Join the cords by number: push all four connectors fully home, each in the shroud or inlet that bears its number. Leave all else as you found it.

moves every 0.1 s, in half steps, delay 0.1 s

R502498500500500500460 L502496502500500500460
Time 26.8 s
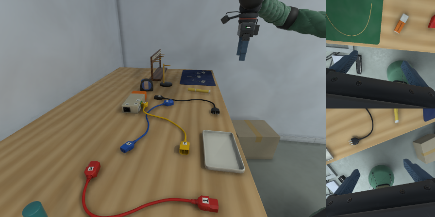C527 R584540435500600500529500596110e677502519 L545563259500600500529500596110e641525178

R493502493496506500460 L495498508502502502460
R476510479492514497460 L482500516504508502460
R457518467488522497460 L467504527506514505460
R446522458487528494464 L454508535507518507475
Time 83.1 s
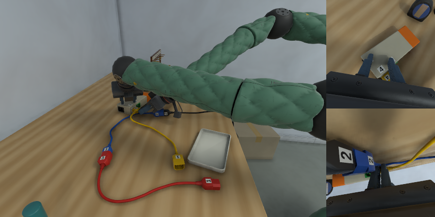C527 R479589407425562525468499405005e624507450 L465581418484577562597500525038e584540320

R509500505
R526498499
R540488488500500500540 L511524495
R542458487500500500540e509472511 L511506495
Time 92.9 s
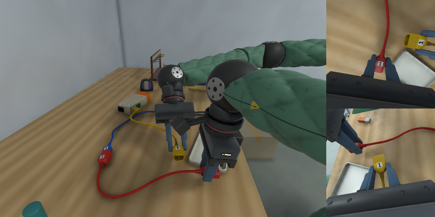C527 R512581341508568427400508497027e620536443 L526583323488599510499490599023e605529213

R500476518493512469500 L473480525532482516500
R500480518493512469500 L477486524530482515500
R500480516493512469500 L477484522531482513500
R502480518493512471500 L477482522533482514500
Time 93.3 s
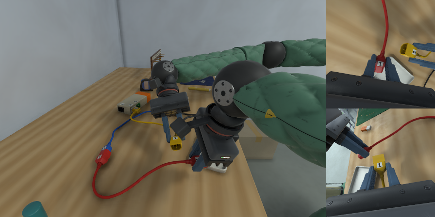C527 R512578344515562423404529504027e620536441 L521580327477593527489470595023e607531210

R502480518495512471500 L475482523532482516500
R500480520495512469500 L477482522532484516500
R500480518493512469500e492524449 L475480521532482516500
R500480518493512469500e494528449 L476482519532482516500
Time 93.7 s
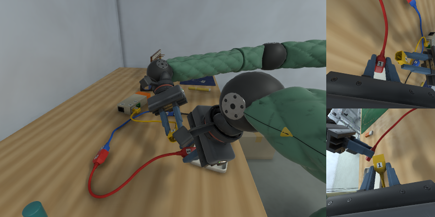C527 R511574348521555419414550511027e619537438 L515577332463581545482446582023e611535206

R502482516493512469500e493524451 L477482522530482515500
R500478516493512469500e496520449 L478480520531482513500
R500478518493512471500 L478480518531484513500
R500480518493512469500 L476478517532482516500
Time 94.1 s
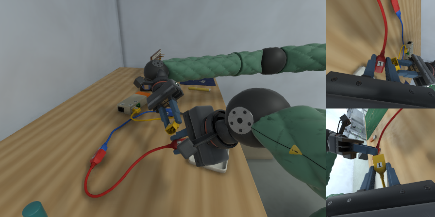C527 R510570352525545414429569516027e619542436 L509573336449565556478427565023e613539204

R502478518495512469500 L476480517532482516500
R502478518495512469500e497514457 L476480517532482516500
R500478520493512471500 L478480518530482515500
R500482518493514469500 L478480518530482515500
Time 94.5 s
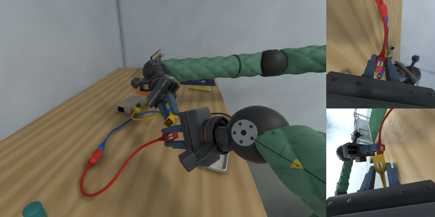C527 R509566356526534410451586518027e619545435 L503569340433542561480410540023e614549204

R500480516493512469500 L478480516530482515500
R500478518493512471500e494512461 L478478518532482516500
R500478516495512471500 L476478515532482516500
R500480520493514469500 L476480515532482516500
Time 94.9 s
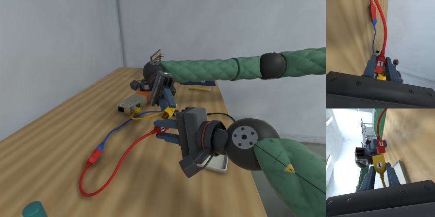C527 R508562360524524406474595518027e620549436 L497565343422520560486402515023e615567210

R498478518493512469500 L478480514530482515500e507620565
R498480518493512471500e495512469 L480478514530480515500e511634584
R499478512495512473500e495512469 L482478514531482513500e517642600
R496488504496508479500 L494486517521486510500e518618593
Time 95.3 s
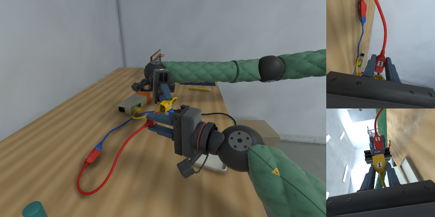C527 R506559363520516403494599515027e621551438 L493562346415502553494400494023e617585219

R495490493497504490500 L506490521509492507500e509572565
R501494490 L508492515504496502500
hold
R506496503500502500500
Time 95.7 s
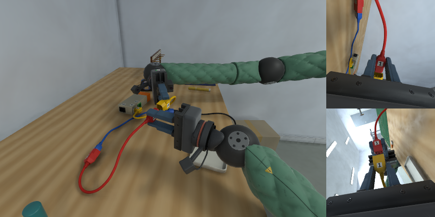C527 R505558362519513403502599514027e621553436 L493561349412495548498401486023e620602231

R504496502
hold
R506494501 L502496500
hold
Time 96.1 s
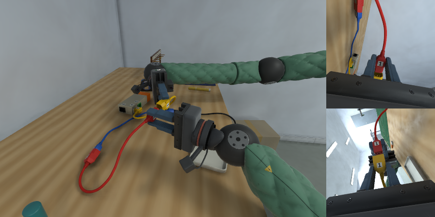C527 R505558362518513403502599514027e621553436 L493561349412495548498401486023e620602232

L504496502
hold
hold
hold
L504494504502500502500
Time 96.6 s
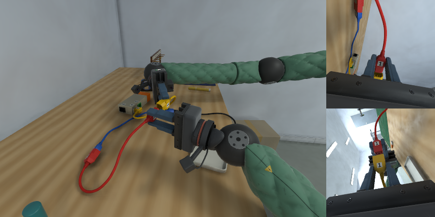C527 R505558362518513403502599514027e621553436 L493561349412495548498401487023e620602232

L507492509
L509492513502500502500
L509492513
L509492511
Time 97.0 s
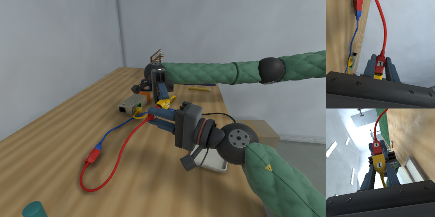C527 R505558362518513403502599514027e621553436 L494560351413494548499401485023e620604234

L509494511
L507494509
R506496501 L507494507
hold
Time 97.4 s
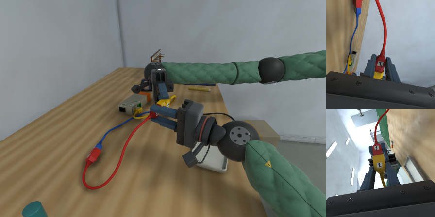C527 R505558362518513403502599514027e621553436 L495560352412494548499401485023e620604235

L504496502500502502500
hold
hold
hold
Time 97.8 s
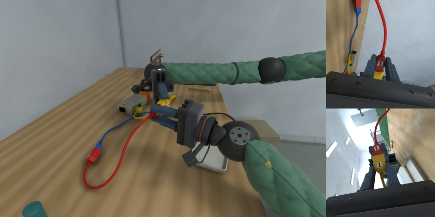C527 R505558362519513403502599514027e621553436 L495560352413493549500401485023e620604235

L507494507
L509494511
L512492515
L514492518
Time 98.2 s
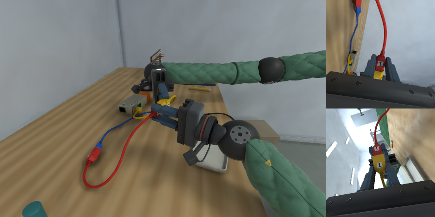C527 R505558363519513403502599514027e621553436 L496559354413493548500401485023e620605236

L514492518
L516494520e496502514
L518492522e494502513
L519492524e494502513
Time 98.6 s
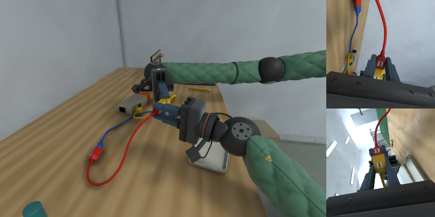C527 R505558364520513403502599514027e621552437 L497559355412494547500401486023e620606238

L519492524
L518492522
L518492520
L516492518502506502500
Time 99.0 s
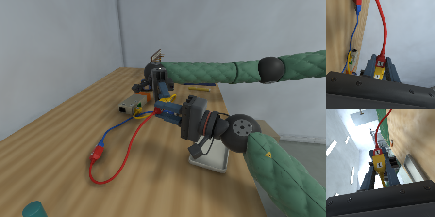C527 R505558364520513403502599514027e621552437 L498559357411494546499401486023e620606239

hold
hold
hold
hold
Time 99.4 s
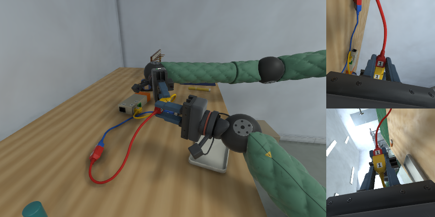C527 R505558364520513403502599514027e621552437 L498559357411494546499401485023e620607239

hold
hold
hold
hold
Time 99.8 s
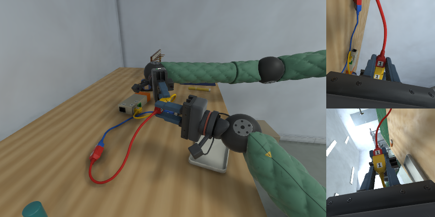C527 R505558364520513403502599514027e621552437 L498559357411494546499401485023e620607239

L513492511
L509494507
L504494500
L500496496
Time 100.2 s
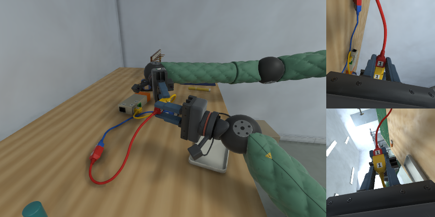C527 R505558363519513403502599514027e621552437 L498559356412494547499401485023e620606238

L497496492
L497496492
hold
hold
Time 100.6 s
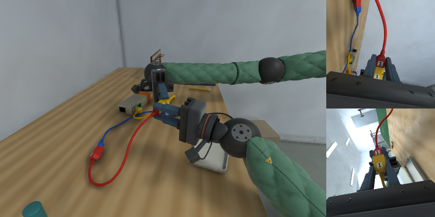C527 R505558362518513402502599514027e621553437 L497559355413493549499401485023e620605236

L502496502
L502494504
hold
hold
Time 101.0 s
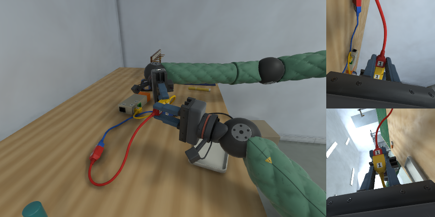C527 R505558362518513402502599514027e621553437 L497559355413493548499401485023e620606237

hold
L502496500500500500517
hold
hold
L502496502
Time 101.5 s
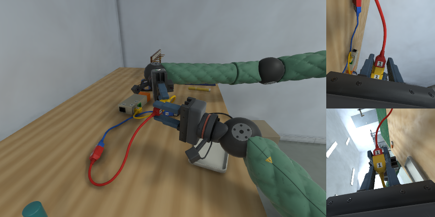C527 R505558362518513403503599514027e621553436 L497559355413494548499401485040e620605236

hold
hold
L508496499498500498500
L515496496497500494500e492478483
R506498501502498504500 L523496491493500487500
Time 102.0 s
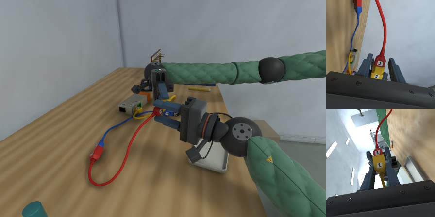C527 R505558362519513403502599514027e621553436 L498559354413496548497401486040e620603234

R506504499505498513500 L532498485490500483500
R507510495508496521500 L536498482488500481500
R509514495511494529500 L536500484486500478500
R509516491512492534500 L530498487487500476500e481440468
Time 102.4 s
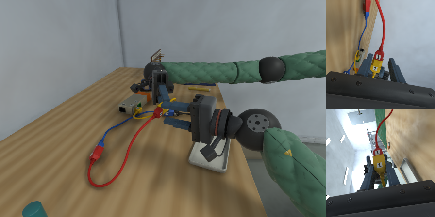C527 R505560361519519404491598518027e621552436 L504560351413510548485401493040e619596227

R507520493512492534500 L521498490487500474500
R507520493512494534500 L513496495487502474500
R507518493514494534500 L508498497487502476500
R505518494514492534500e496482481 L508496497487500476500
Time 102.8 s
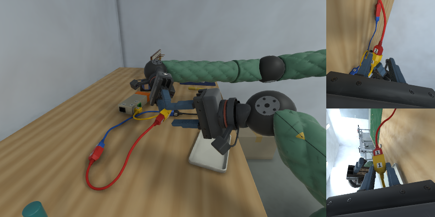C527 R506565359518533407466590526027e621551437 L507560349417530547468405503040e615584221

R505518491512492534500 L508496497487500476500
R505516492512492534500 L508494497487500476500
R505518494512494534500 L508496499487500476500
R503516494512494534500 L508494499487500476500
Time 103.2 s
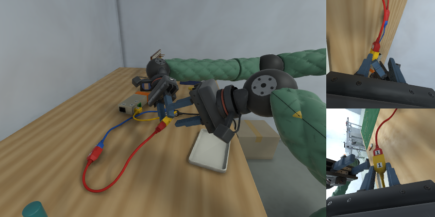C527 R506571357512547413440574532027e622550441 L509560348424550542450414513040e609574222

R503518494512492534500 L508494497487500476500e476470517
R505516491512492536500 L511494495487500476500
R505516492512492534500 L511494493487500476500
R503516494512492534500e498500496 L510494497487500476500
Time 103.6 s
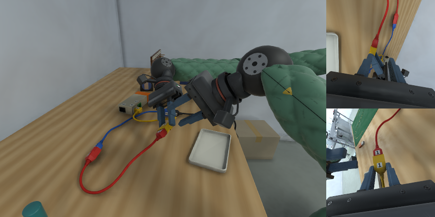C527 R506575355505556417424556534027e623551444 L510560347433564537438424520040e606569224

R501516492512492534500 L508494497487500476500
R503514494512494534500 L511496495487500476500
R503516494514494534500 L511494495487500476500
R501514494512494534500 L511492495487500476500
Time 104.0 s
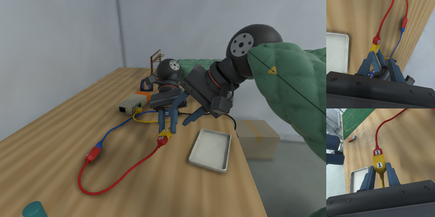C527 R506579354494564423411532534027e624552449 L512559346446579530425439526040e601564228

R501514492512492534500e504506500 L511492495489500477500
R503520494513492532500e504510500 L511494495489500477500
R503528494511494529500e502520496 L510492497486500478500
R502534496506496521500e501526490 L508492497488500481500
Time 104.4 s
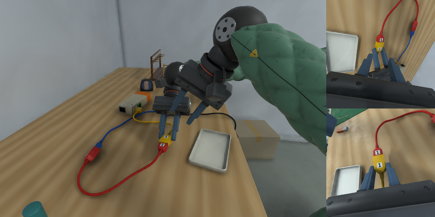C527 R505584352482568429405507530027e626553453 L514559344461589522416455531040e597560233

R502528500 L508494497492500485500
R502516502502500502517 L506496497493500489500
R502506500 L504494498
hold
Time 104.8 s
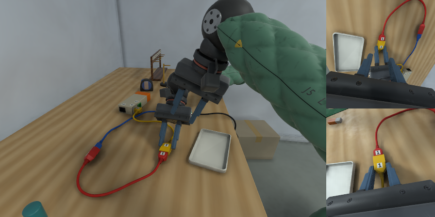C527 R505590351479569430404500529040e627556454 L514558344470594517412466534040e595556238

hold
R503486506
R507468513
R510446521
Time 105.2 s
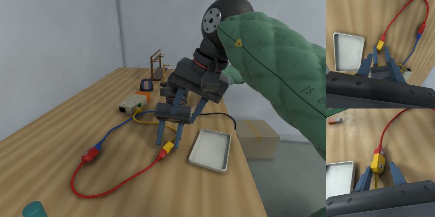C527 R505589352479569430404500529044e627556454 L515558344470594517412466534040e595556238

R511428529e497470510 L504496502
R513422532e497470510
R512418534e499472510
R511426529e497472506 L502496500
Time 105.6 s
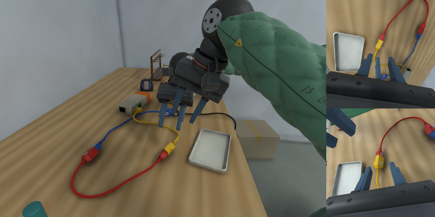C527 R507574358478569431404500530044e628549460 L515558344470594516412466534040e595556238

R509440523e496480500
R506462515e497490494
R505480509e493500487
Re492504483
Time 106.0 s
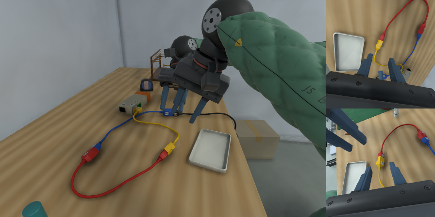C527 R509563362479569431404500529044e629543465 L515558344470594517412466534040e595556238

hold
hold
hold
R513500509500508498482
R524504517503518494500
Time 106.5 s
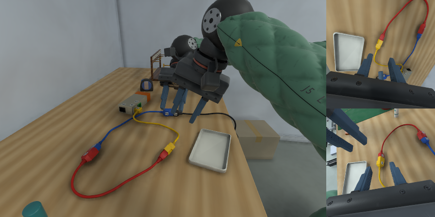C527 R509564362479569431404500529044e629543465 L515558344470594517412466534040e595556238

R535508526505526492500
R541510531505532491500
R545510533505534491500e525484547
R545510533505532491500e522478541
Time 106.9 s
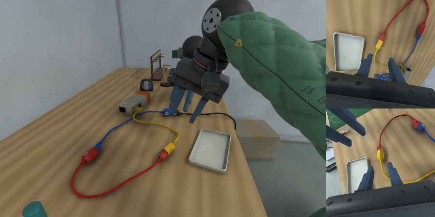C527 R515566367470572437412504547026e634541475 L515558344470594516412466534040e595556238

R545512533507534489500
R545512533507534489500
R545512533507534489500
R546512535505534489500
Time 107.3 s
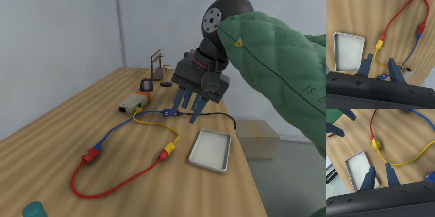C527 R525570375460578451429508570026e642533488 L515558344470594517412466534040e595556238

R547510533505532489500
R547512533507534489500e512480517
R547510531507534489500e510480515 Le497500506
R549512534505534489500e512484515
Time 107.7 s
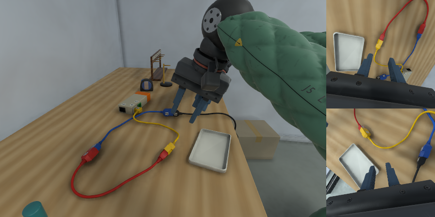C527 R535573382456583466450509586026e646528494 L515558344470594517412466534040e594557238

R549510534505534489500e509486513
R549514534507534489500
R546512535507534489500
R549512534507534489500
